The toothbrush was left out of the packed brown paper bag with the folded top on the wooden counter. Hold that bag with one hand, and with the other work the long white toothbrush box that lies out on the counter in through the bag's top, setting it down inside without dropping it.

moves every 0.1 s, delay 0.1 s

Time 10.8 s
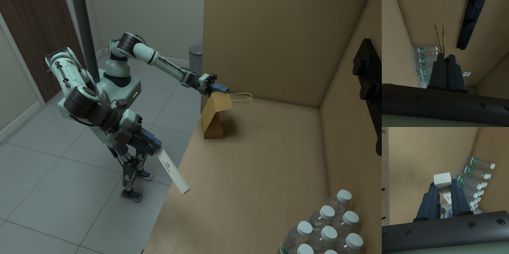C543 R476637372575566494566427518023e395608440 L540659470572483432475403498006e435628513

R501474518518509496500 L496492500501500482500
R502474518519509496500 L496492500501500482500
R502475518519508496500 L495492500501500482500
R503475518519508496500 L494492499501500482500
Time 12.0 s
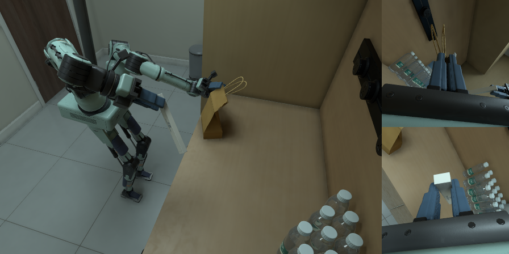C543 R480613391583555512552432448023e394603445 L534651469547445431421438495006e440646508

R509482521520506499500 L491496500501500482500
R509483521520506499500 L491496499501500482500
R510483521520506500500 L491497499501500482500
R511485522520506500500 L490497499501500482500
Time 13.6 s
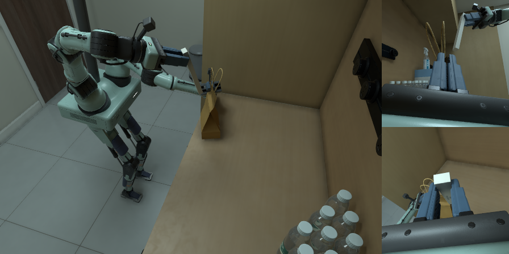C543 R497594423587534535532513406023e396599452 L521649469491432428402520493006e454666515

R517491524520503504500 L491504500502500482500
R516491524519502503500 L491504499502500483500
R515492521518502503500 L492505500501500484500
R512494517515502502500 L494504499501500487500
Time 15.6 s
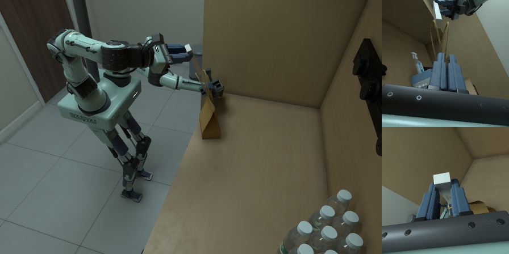C543 R499596433584521550536547420023e396599452 L516651468470440426414550494006e461671521

R509524503
R509523503
R508521502
R507520502
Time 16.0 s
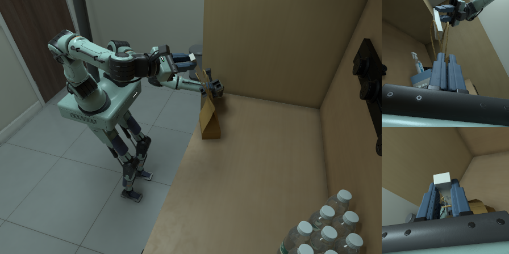C543 R503604434583521551537547420023e396599452 L516651468470440426414550494006e461671521

R507518502
R506517502
R505512501
R503509501
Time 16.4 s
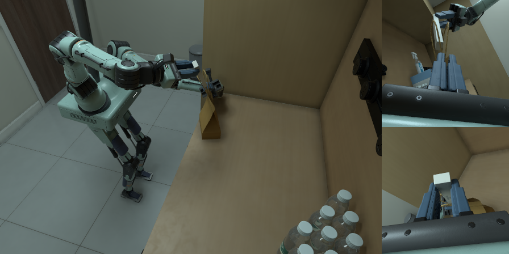C543 R505611434583522551537547420023e397600451 L516651468470440426414550494006e461671521

hold
hold
R500500500
hold
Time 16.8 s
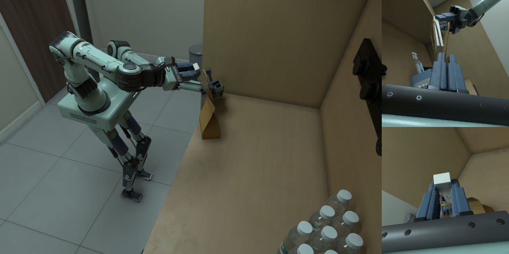C543 R505612435583522551537547420023e398600451 L516651468470440426414550494006e461671521

hold
R501502500
R501503500
R502507500
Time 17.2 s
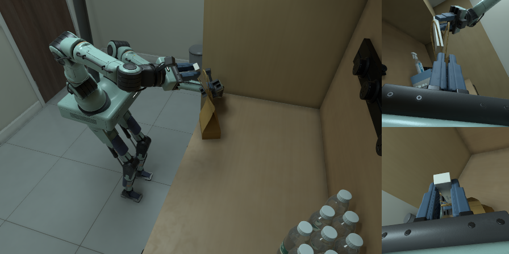C543 R506612435583522551537547420023e398600451 L516651468470440426414550494006e461671521

R503509500
R504512500
R505512500
R505512501
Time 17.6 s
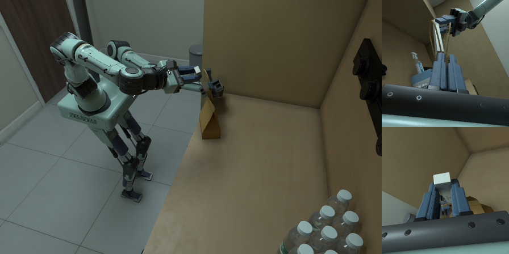C543 R507616435583522551537547420023e398601450 L516651468470440426414550494006e461671521

R504512502499501500500
R504512503
R504512504
R504512505498500500500
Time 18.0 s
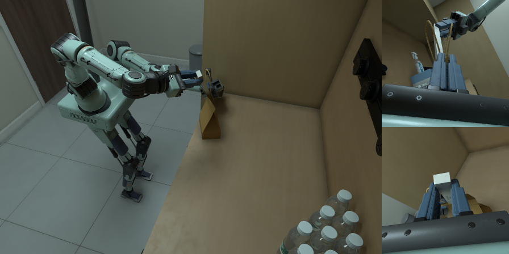C543 R508620435584522550536546419023e399601450 L516651468470440426414550494006e461671521

R504513506497501500500
R503512507496501499500
R502511508497502499500
R502508507497501499500
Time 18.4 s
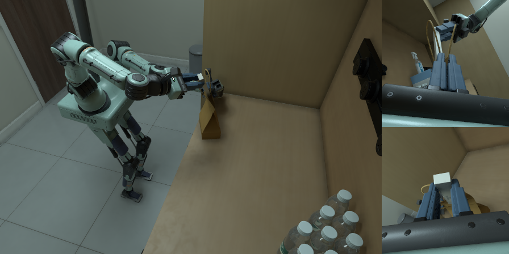C543 R509624437584523549536544418023e399601450 L516651468470440426414550494006e461671521

R501506505
R501503502498500500500
L500500500
hold
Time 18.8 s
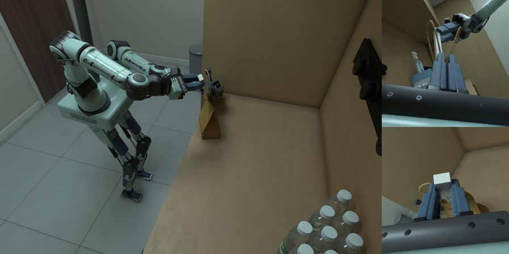C543 R510626439585523547536541416023e398600451 L516651468470440426414550494006e461671521

hold
R500500500
R499499500500501500500
R498497499501501498500
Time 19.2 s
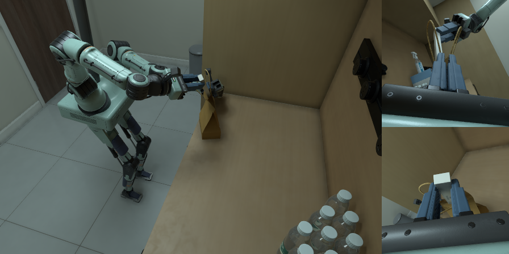C543 R510626439585524547535541416023e398600451 L516651468470440426414550494006e461671522

R498495498502502497500
R497495498502502496500
R496494497502502496500
R496495498502502496500
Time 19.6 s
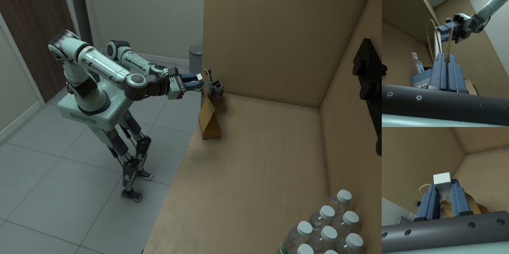C543 R509625438586520546535542416023e397600452 L516651468470440426414550494006e461671522

R497496499502502496500
R499498500
hold
hold
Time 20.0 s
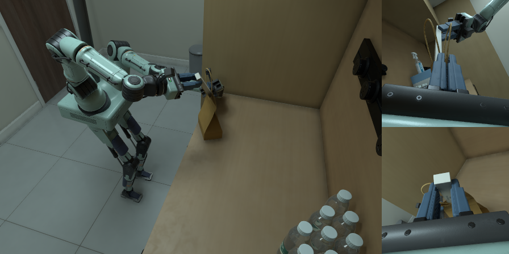C543 R508624438588517545535542416023e395599452 L516651468470440426414550494006e461671522

hold
hold
hold
hold
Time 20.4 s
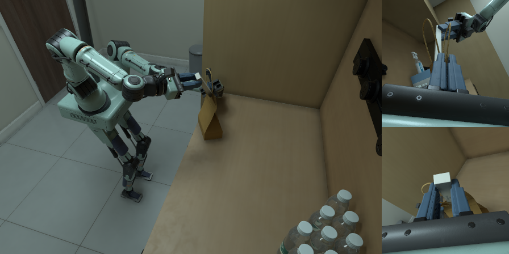C543 R508623438588517545535542416023e395599452 L516651468470440426414550494006e461671522

R502501500500499499500
R503503501499499500500
R504505501498498500500
R505507502498498500500
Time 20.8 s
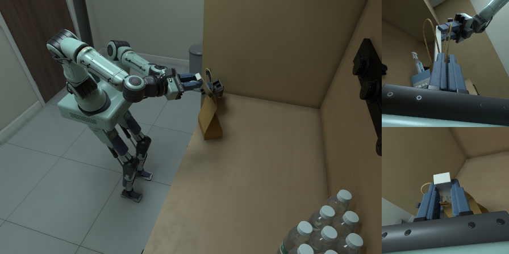C543 R508624438587517546536541416023e396599452 L516651468470440426414550494006e461671521

R506509503497497500500
R507510504497498501500
R508509505496499502500 L500499500500501501500
R507509506496501504500 L501499500500501502500
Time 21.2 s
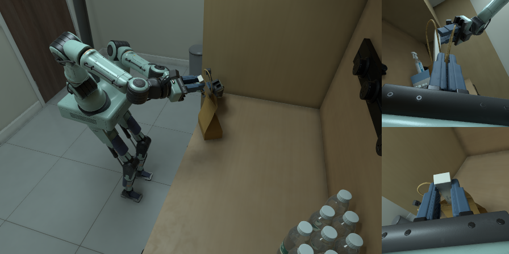C543 R510627439586519548538539416023e398601450 L516651468470440426414550494006e461671521

R507510507495501505500 L501498500500500503500
R506511507495502506500 L501498500499500504500
R506511508495502506500 L501498499499500504500
R505511508495503506500 L502498500499501505500
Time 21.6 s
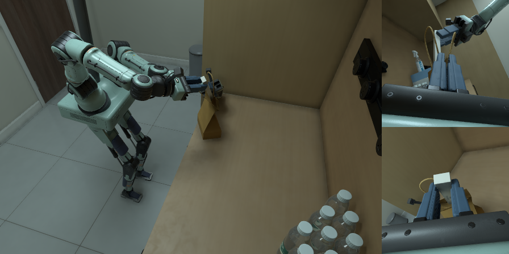C543 R513630441585526545535536413023e399600451 L517651468473439426412547494006e460670521

R505512508494502506500 L501497500499501505500
R505512508494502506500 L501497500499501505500
R505513507495502506500 L501497499499500504500
R505513507495502506500 L501497499499500504500
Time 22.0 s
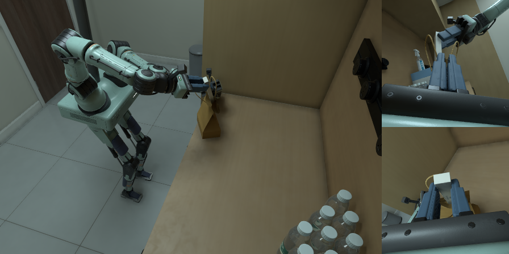C543 R514632444585532541530532410023e399599453 L517651468476437426409541495006e459670520

R504513506496501506500 L501497500
R503512506496500505500 L501497500498501502500
L500497499498501501500
R501510502
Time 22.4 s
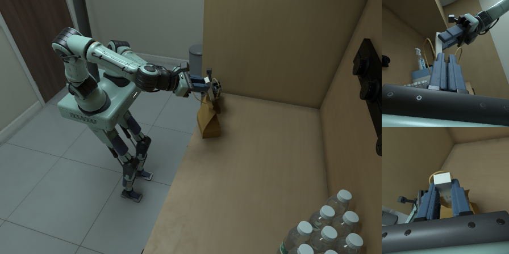C543 R516633445585537538528530409023e399599454 L518651469478437426408538495006e458669519

hold
hold
hold
hold
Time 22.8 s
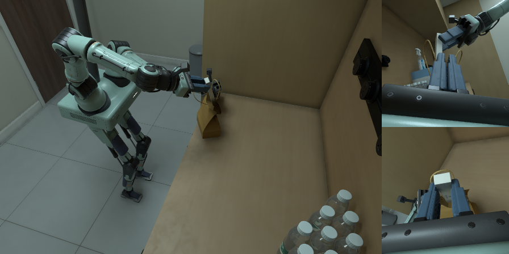C543 R516634445585537538528530409023e399599454 L518651468478436426407537495006e458669519

hold
hold
hold
hold
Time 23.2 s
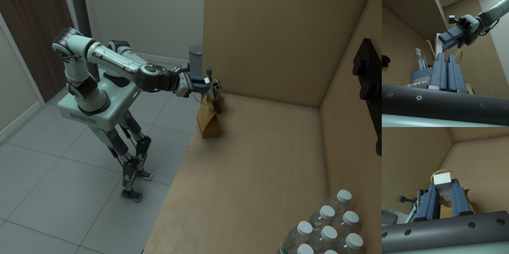C543 R516634446585537538528530409023e399599454 L518650468478436426407537495006e458669519

R501505501
R501503501499500503500
R501500501499501504500 L500497500499500501500
R501497501 L501497500499500503500
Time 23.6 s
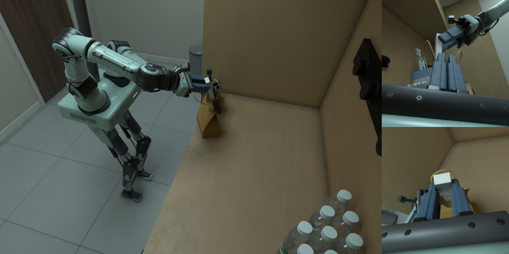C543 R516634446584538538528531409023e399599454 L518650468478436426407538495006e458669519

R502494500499501503500 L504497500499500506500
R502492499499501503500 L506497500499501509500e496500496
R502490499500501503500 L508497500499501511500
R502489500500502503500 L509498500499501513500
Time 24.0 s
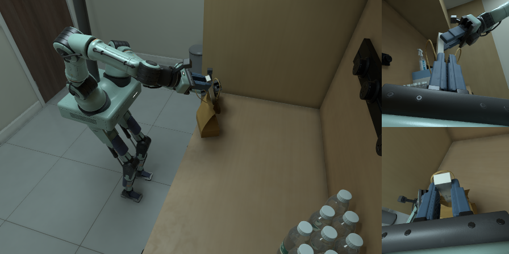C543 R516631446583541537525531408023e400598455 L519649468483434427405531495006e457668518

R501488500501502503500 L510498501499501514500
R502488500500502503500 L510498501500501515500
R502488499500502503500 L510498501500501514500
R504489499500502504500 L510499500500501514500
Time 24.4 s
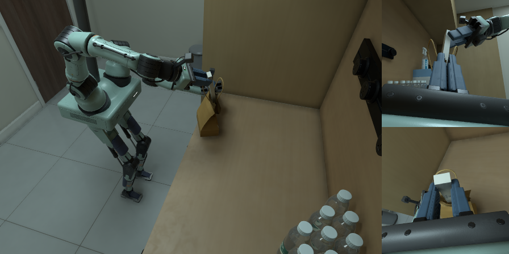C543 R517627445583544535522532408023e400598456 L522648469493431428401514496006e455667516

R504490500500502504500 L510499500500501514500
R504490500499502505500 L510499500500501513500
R503492501 L508499500500500510500
R502494500500501503500 L506499500500500507500
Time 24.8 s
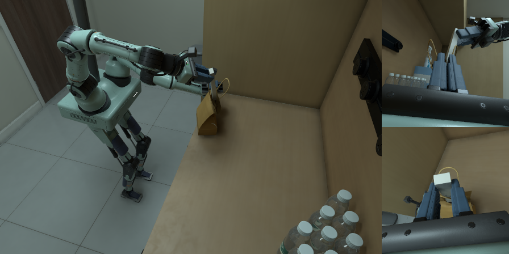C543 R518624445581548532518532407023e402598457 L526648469503431428400498497006e453664514

L503500500500500504500
hold
hold
hold
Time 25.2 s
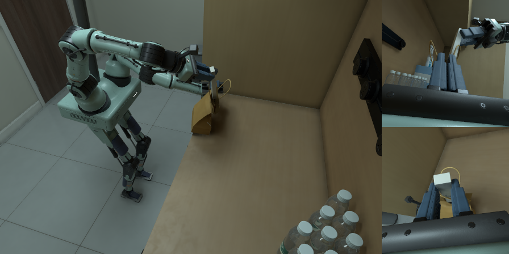C543 R519623445581550532517533407023e403598457 L527648469506431428400493498006e452663514

hold
hold
hold
hold
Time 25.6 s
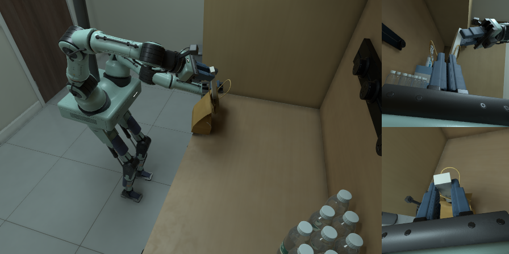C543 R519623445581550532517533407023e403598457 L527648469506431428400494497006e452663514

R499500500500499500500 L500500500500500499500
R499500500500499499500 L499500500500500497500
R498501499501499497500 L499501500500499494500
R497502499501499496500 L498501500500499492500
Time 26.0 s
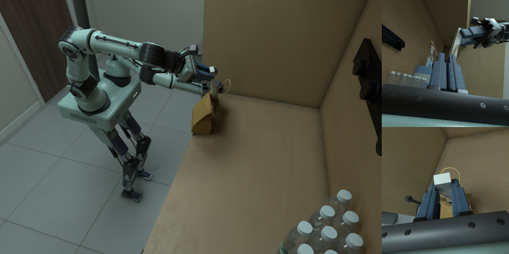C543 R519623445581549532518532407023e403598457 L527648469505431428400496497006e453663514

R496502498501499495500 L498501500500498490500
R496502498501498494500 L497501500501498489500
R497501498501498494500 L497502500501498489500
R497502498502498494500 L498502500501499489500
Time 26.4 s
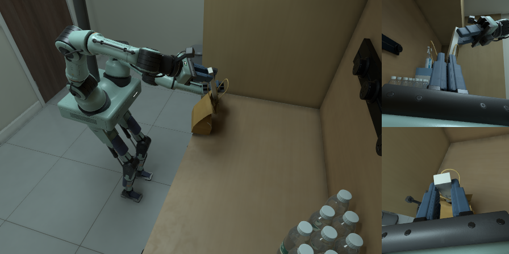C543 R517624445583544534521532408023e401598456 L526648469498431428400508495006e455666516

R497502498501499494500 L498502500501499489500
R496502498501499494500 L498502500501499488500
R496502499501499494500 L497502500501498489500
R496501499501498495500 L497502499501499489500
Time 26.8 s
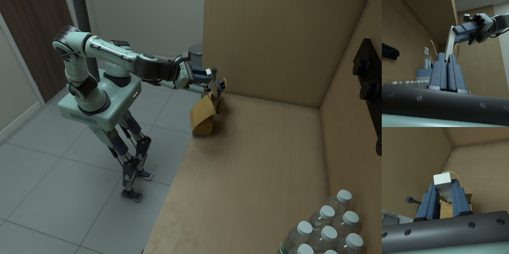C543 R516624444586537536525532409023e399598455 L525648469490432427402521494006e459668519

R498502499501498496500 L498502499501499492500
R499501499501499497500 L499501500501499494500
L500501500
R499500500
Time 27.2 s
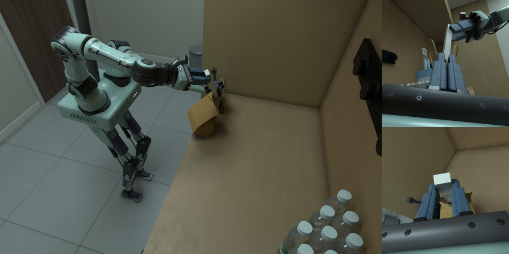C543 R516625444587532538528532409023e398598455 L524649469485434426405530493006e461670522

hold
hold
hold
R500499500 L500499500
